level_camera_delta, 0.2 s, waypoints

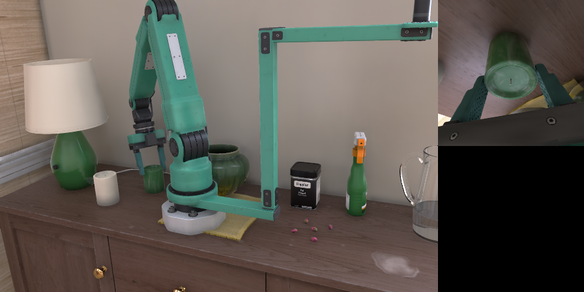R -237 458 1246, 13 97 -21, 84 0 54, 64. Camera 1332, -1 30 95, 100 5 0

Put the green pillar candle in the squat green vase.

R501489500500501500491
